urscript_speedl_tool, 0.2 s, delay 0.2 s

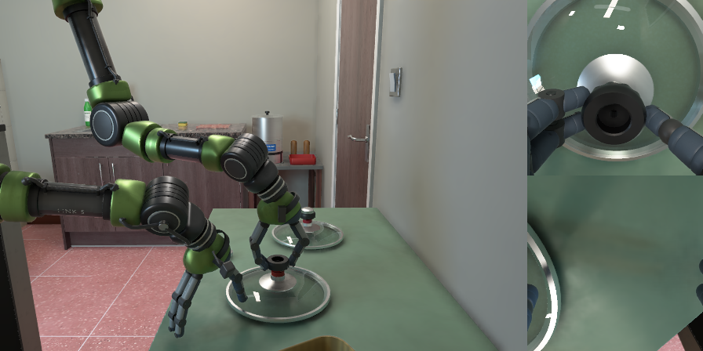R -103 414 644, 2 100 2, -76 2 -64, 126, tips 0 -73 146, 12 74 146, -12 74 146. L 26 367 750, -2 100 1, 99 2 11, 40, tips 0 29 144, 12 -28 146, -12 -29 146. Base. Camera 447, 0 23 97, 100 1 0

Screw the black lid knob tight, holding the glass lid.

speedl(in_tool([0.000, 0.000, 0.000, 0.00, 0.00, 0.00]), a=5) # right
rq_move(0) # right
set_thumb([0.000, -0.006, -0.003]) # right
set_index([0.000, 0.000, 0.000]) # right
set_middle([0.000, 0.000, 0.000]) # right
speedl(in_tool([-0.001, 0.004, 0.001, 0.01, -0.01, 0.05]), a=5) # left
rq_move(203) # left
set_thumb([0.000, 0.000, 0.000]) # left
set_index([0.000, 0.000, 0.000]) # left
set_middle([0.000, 0.000, 0.000]) # left
set_base([0.000, 0.000, 0.00])
